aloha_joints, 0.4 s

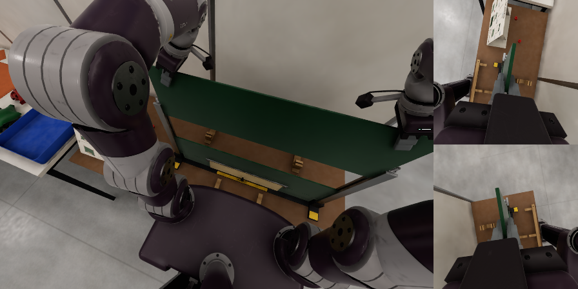R joints 6 5 -11 111 151 -73 -88, 362 -325 1335, 0 -46 -89, -100 0 0, 10. L joints 6 3 -7 109 152 -74 -88, 361 324 1335, 0 46 -89, 100 0 0, 10. Torso joints 829. Base. Camera 4 24 1689, 47 18 -86, 35 -93 0
[0.110, 0.051, -0.124, 1.910, 2.647, -1.284, -1.539, 0.11, 0.110, 0.090, -0.194, 1.944, 2.643, -1.279, -1.541, 0.11, 0.829, 0.000, 0.000, 0.000]

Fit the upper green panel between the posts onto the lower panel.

[0.113, 0.071, 0.020, 2.099, 2.569, -0.979, -1.348, 0.00, 0.106, 0.112, -0.051, 2.140, 2.553, -0.974, -1.335, 0.00, 0.829, 0.000, 0.000, 0.000]
